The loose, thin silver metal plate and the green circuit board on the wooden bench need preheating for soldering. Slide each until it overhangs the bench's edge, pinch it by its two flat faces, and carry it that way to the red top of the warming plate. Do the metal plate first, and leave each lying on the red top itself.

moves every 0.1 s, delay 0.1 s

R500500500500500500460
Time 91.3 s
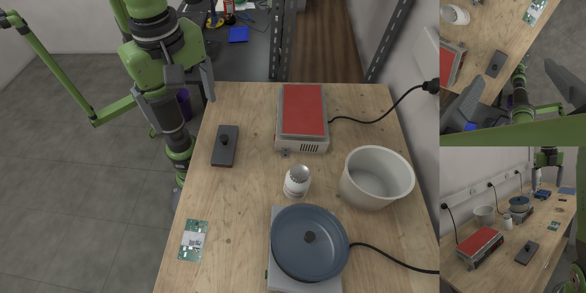C553 R471581327500600500417500444104

R501511492500496500460
R502527481500489501460
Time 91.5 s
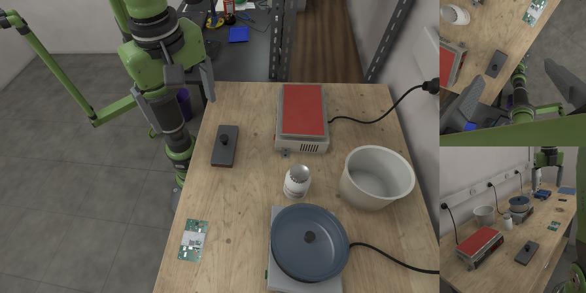C553 R471583325500600500419500441091

R503541471500484501460
R504546468499482501471
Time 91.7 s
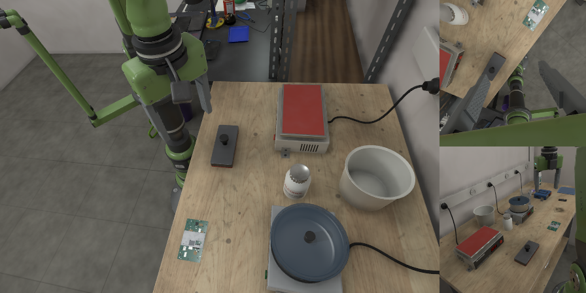C553 R471589321499600500425499434070

R504546467499481501500
R503545467499481501500
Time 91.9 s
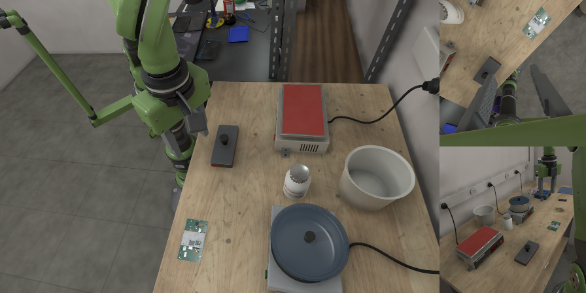C553 R472598315499600499433499426055

R503545468499482500500
R504546469498482500500
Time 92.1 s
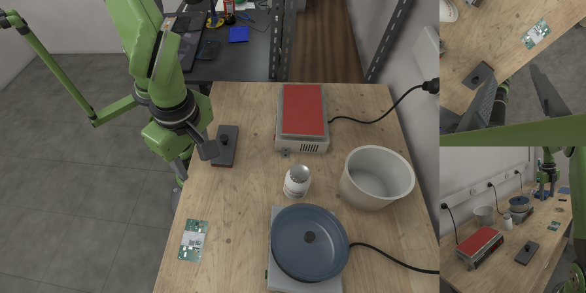C553 R472609307498600499445498416055

R504547472498482500500
R503548476498483500500
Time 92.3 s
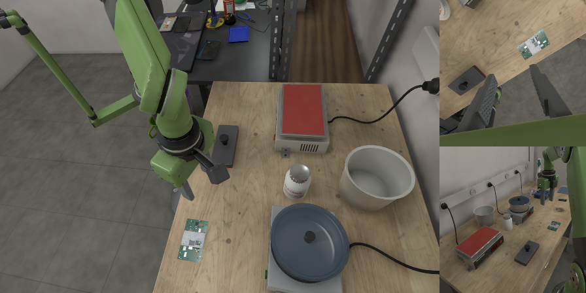C553 R472618302498600497456497410055

R502550482499485500500
R501553487499486500500
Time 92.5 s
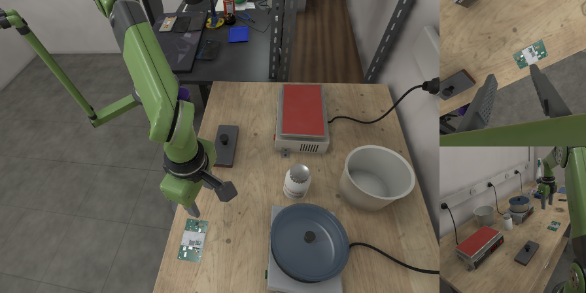C553 R473625299498600497463497407055

R501554491499486500500
R500553494498487500500
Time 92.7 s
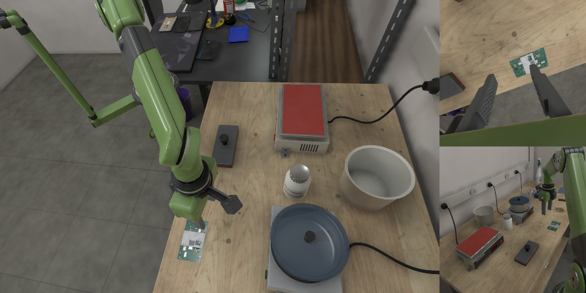C553 R473639297499600496474496404055

R500548496499490500500
R500539498
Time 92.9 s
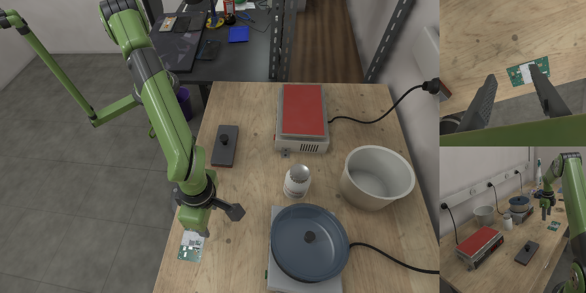C553 R473648296499600496480495402055

R500526499
hold
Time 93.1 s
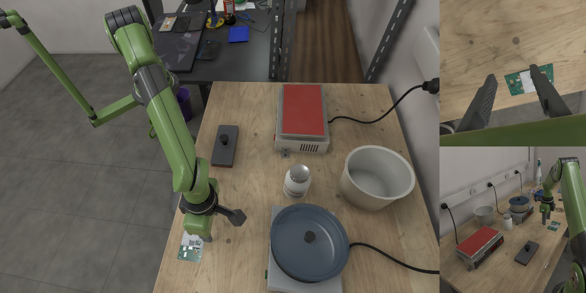C553 R473652296499600495480495402055

hold
hold
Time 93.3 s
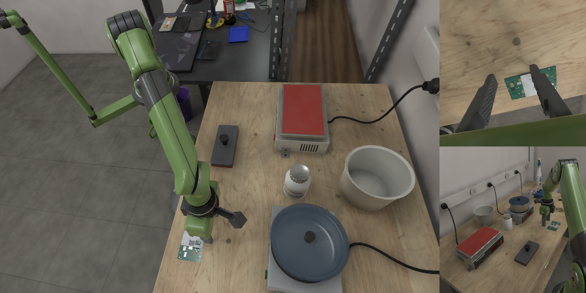C553 R473652296499600495480495402055

R500500500
hold
R500504500
R500509501500499500500
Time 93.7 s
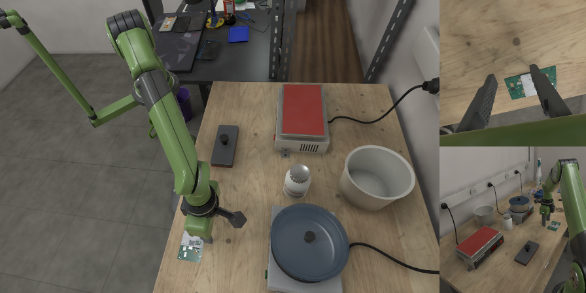C553 R473652296499600495480495402055

R500514501
R500515501
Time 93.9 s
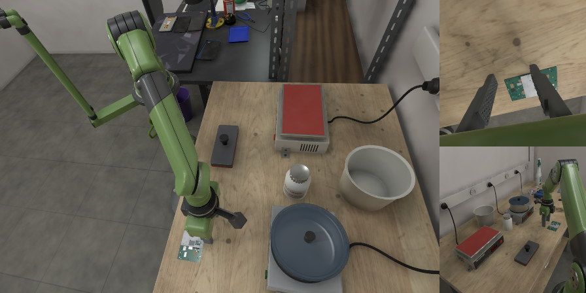C553 R473654296499600495481495402055

R500511500
R500506500
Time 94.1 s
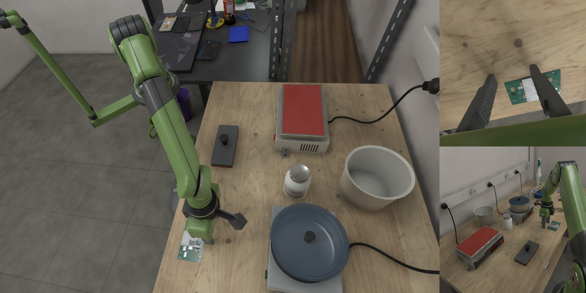C553 R473657296499600495481495402055

hold
hold
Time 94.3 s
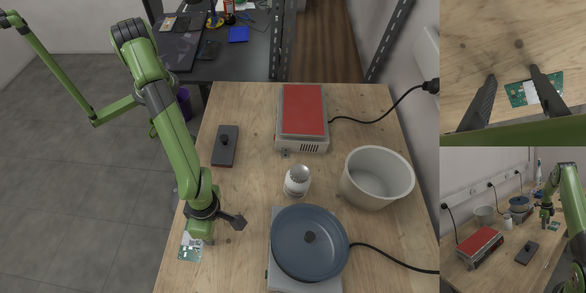C553 R473658297499600496481496402055

R500502500
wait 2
R496502501
R490502502
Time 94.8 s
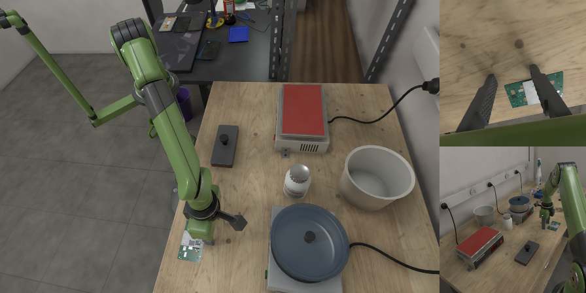C553 R473658297499600496481496402055

R484502502
R482502502
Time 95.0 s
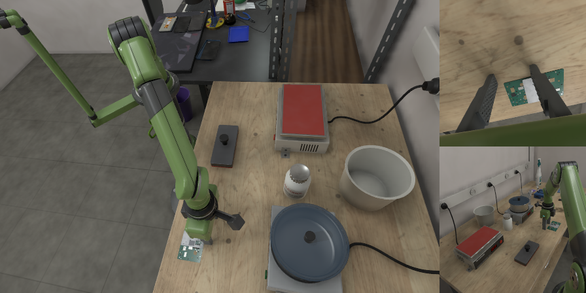C553 R470658297499600496481495402055

R481502502
R481502503
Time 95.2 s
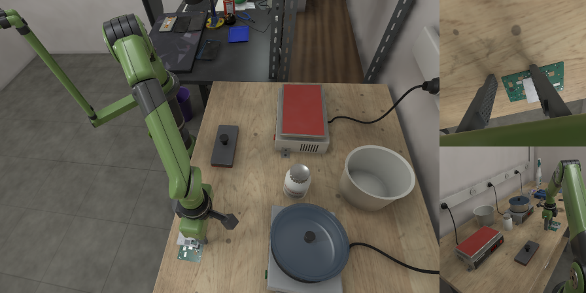C553 R467658298500600496481496402055

R480502503
R481502503
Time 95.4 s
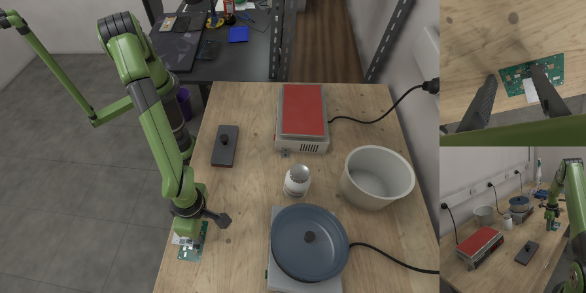C553 R464658298500600496481496402055

R481502502
R482502502
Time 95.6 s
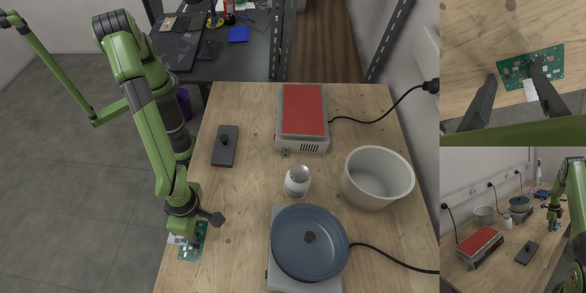C553 R459658299499600496481496402055

R487502501
R493502501
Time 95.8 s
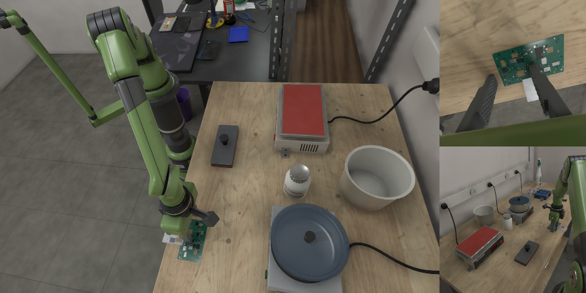C553 R458658299500600496481496402055

hold
hold
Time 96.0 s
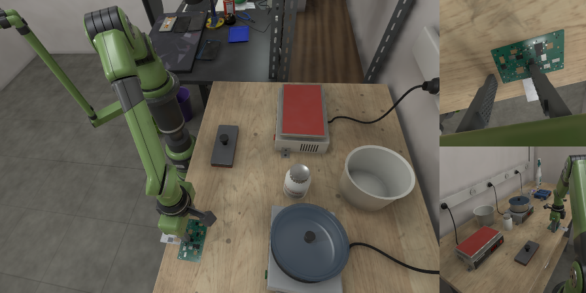C553 R457658300500600496481496402055

R499495500
R498489500500500500460
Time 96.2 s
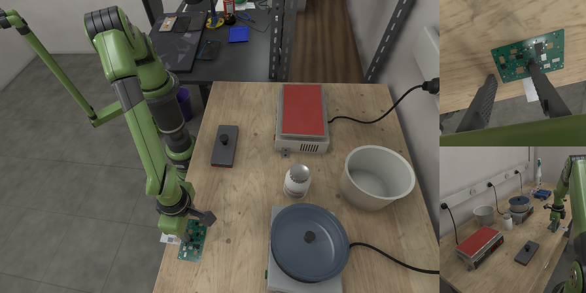C553 R457658300499600496481496402055

R497488500505505499500
R494493500511510498500
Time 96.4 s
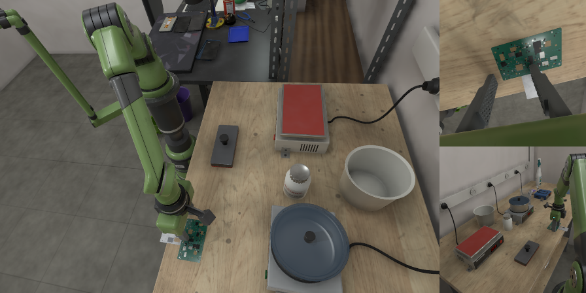C553 R456655300500600500477500403045

R492497500515513497500
R491497500515514496500
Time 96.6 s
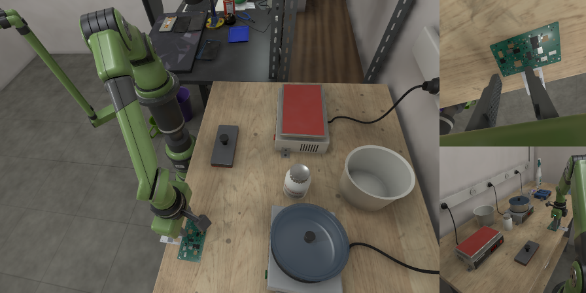C553 R455654300502600507471507405025

R492497500515514495500
R492497500515514494500
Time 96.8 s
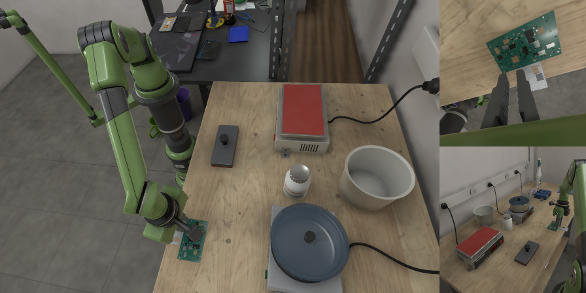C553 R453654300508598518460520410015

R492497500515514494500
R492497501514514493500
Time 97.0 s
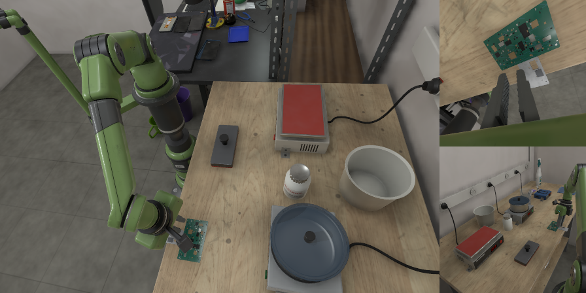C553 R451653300515595527453531417015

R492497501514514493500
R492497501514514492500
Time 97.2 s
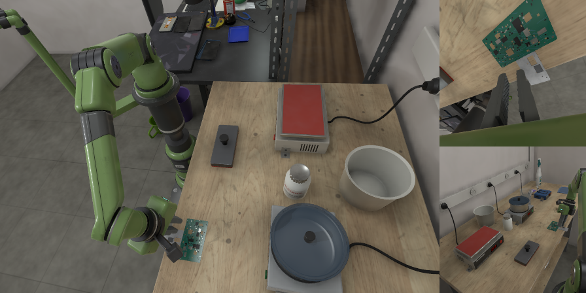C553 R450652300523591533448540425015

R493497500514514491500
R494497500513514490500
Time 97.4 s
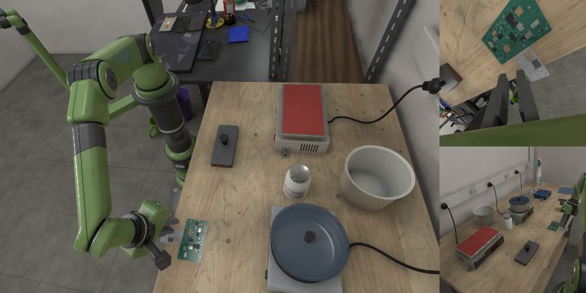C553 R449652300532586539444550434015

R494498499513513489500
R494499499512513489500
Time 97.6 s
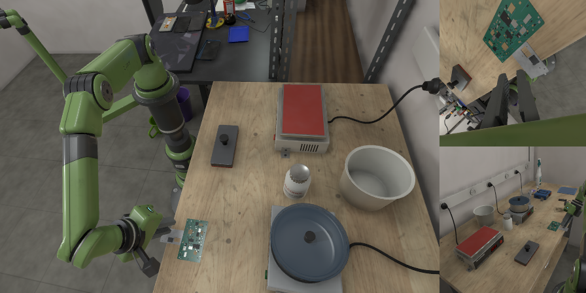C553 R447651300542580542443560443015

R493500498512513488500
R493499498512512487500
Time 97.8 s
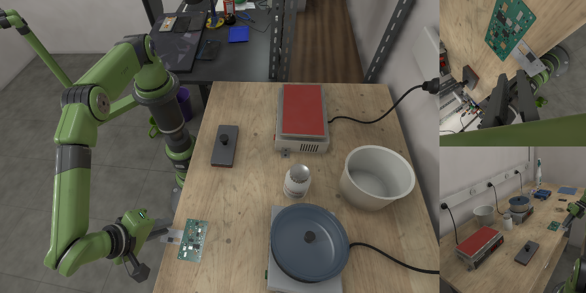C553 R447651300550575543443566450015

R493500498512512486500
R493499498511512486500
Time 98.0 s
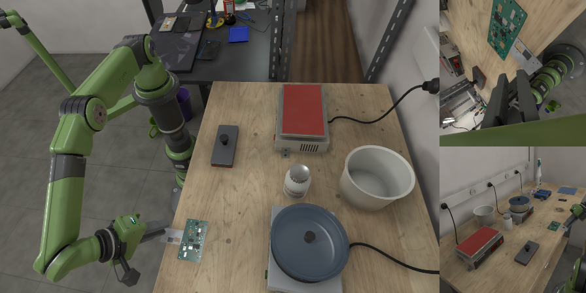C553 R445651300562564544448577463015

R494499497510512486500
R493499496510512486500
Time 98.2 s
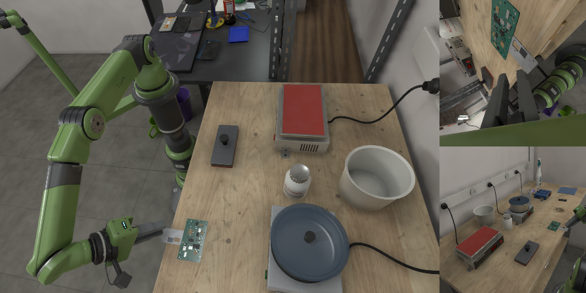C553 R443651299571555543453583471015

R493500496509512485500
R493500496509512485500
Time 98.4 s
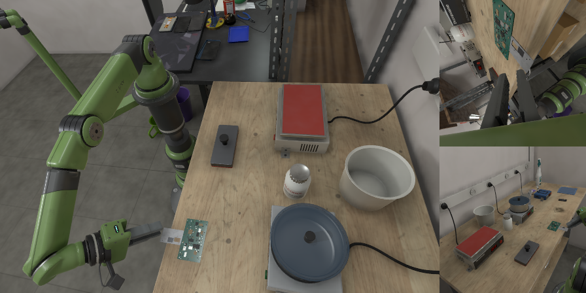C553 R442651299578548540458588478015

R494499497508512484500
R494500497507512484500
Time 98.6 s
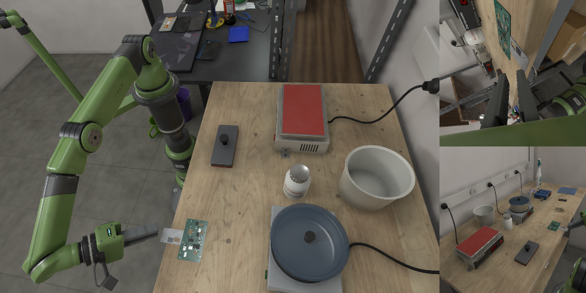C553 R441651298585537536466593486015

R494503497507512484500
R496506497507511483500
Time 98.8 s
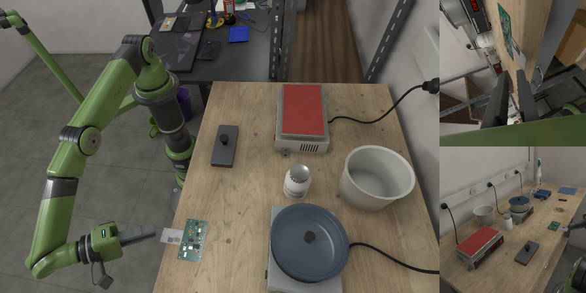C553 R440651297593523529478597493015

R498510498506511483500
R500512498505511483500
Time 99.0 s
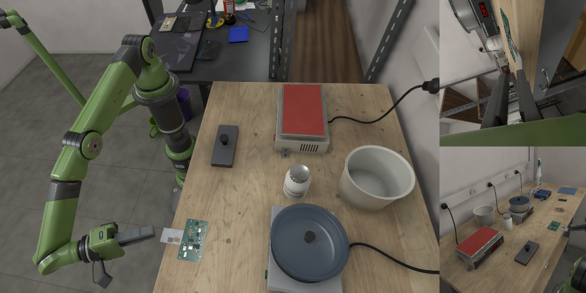C553 R439653297596514524486599497015

R505510499503509487500
R511507499502506492500
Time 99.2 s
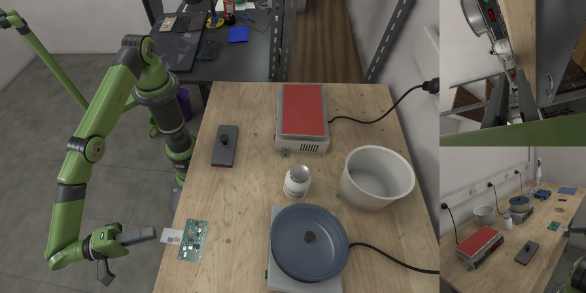C553 R440655297599502517498600500015

R517504500501502496500
R519502500
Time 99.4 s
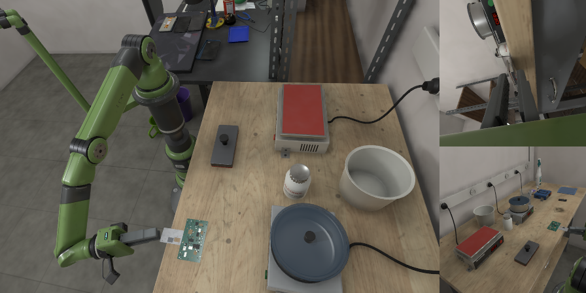C553 R443656296599500516500600500015

R514501501
hold
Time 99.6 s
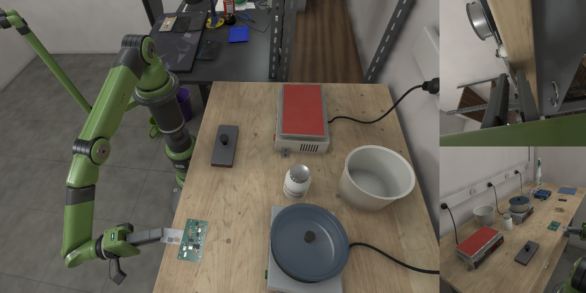C553 R446656296599500516500600500015

hold
hold
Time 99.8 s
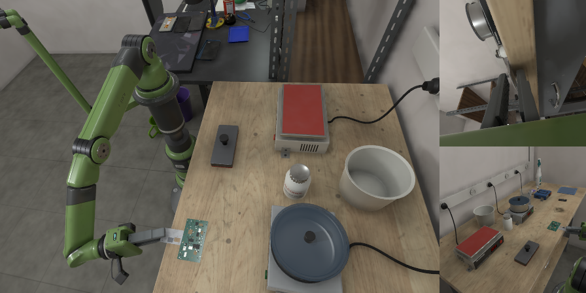C553 R446656297599500516500600500015

R500500500500500500485
hold
hold
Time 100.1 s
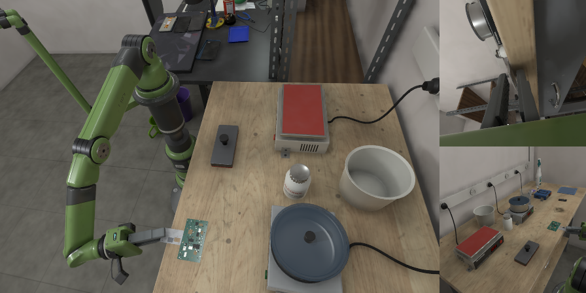C553 R446656297599500516500600500003

hold
hold
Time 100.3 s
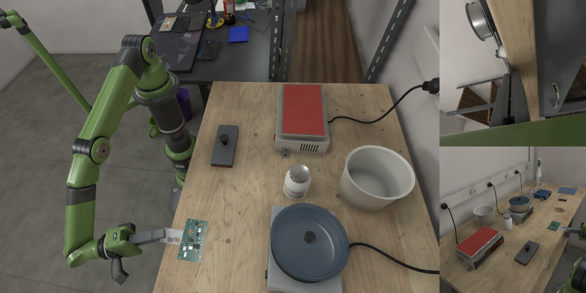C553 R446656297599500516500600500000

hold
R500482500
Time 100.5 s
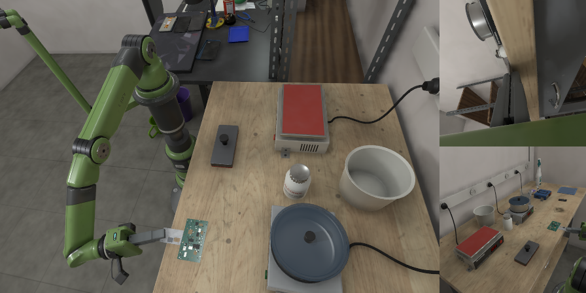C553 R446656297599500516500600500000

R500464500
R501453501
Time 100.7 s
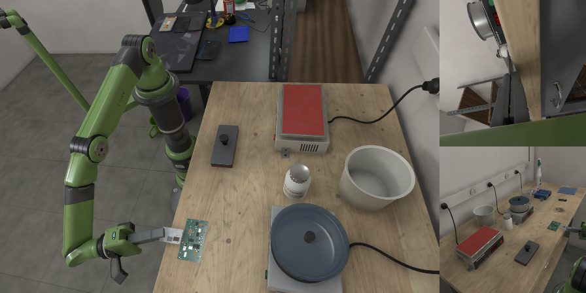C553 R446648296599500516500600500000

R504455505
R513460513500498500500
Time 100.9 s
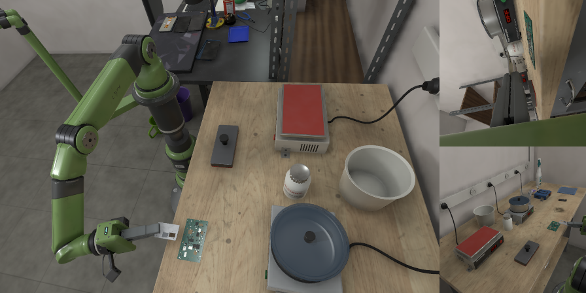C553 R447641297599500516500600500000

R521466521500496500500
R529472530500494500500
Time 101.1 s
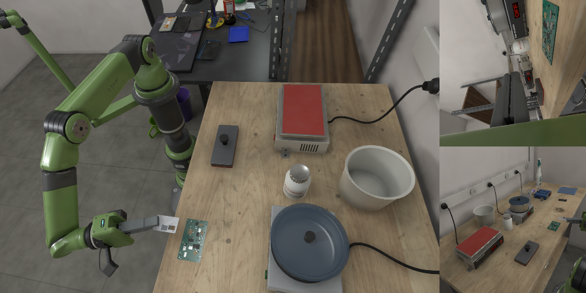C553 R452633302598500519500600500000

R533476535500493500500
R537478538500493500500
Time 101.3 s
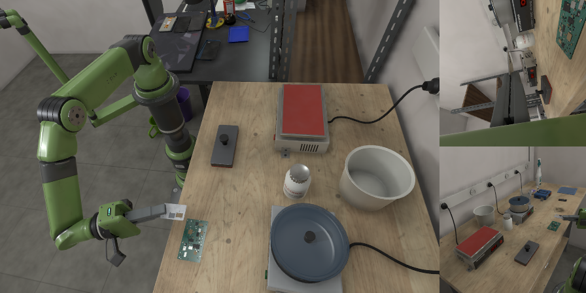C553 R459628308597501523499600500000

R537481538500493500500
R538485538500494499500
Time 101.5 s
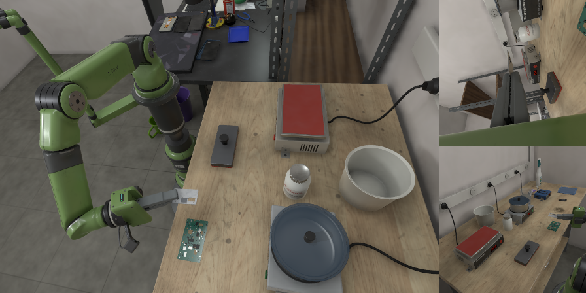C553 R465625314597501526499600500000

R539490539500495499500
R539494540500496500500
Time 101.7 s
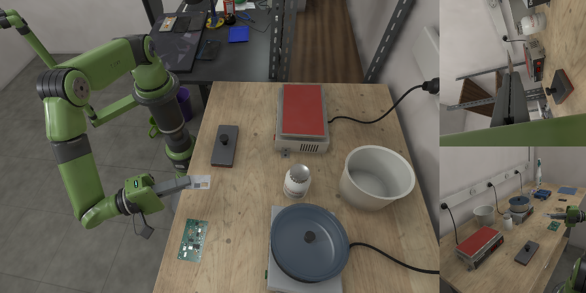C553 R475623322595500530500600500000

R539497540500496500500
R540499540500496500500
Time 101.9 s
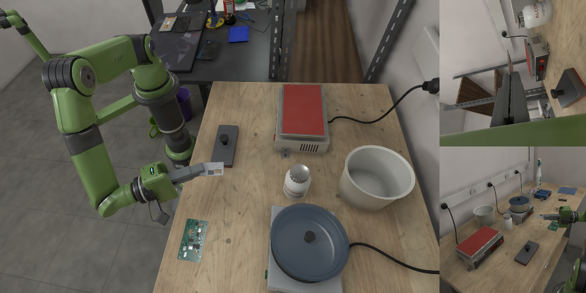C553 R483622330595500532500600500000

R540501540500497500500
R539500540500497500500
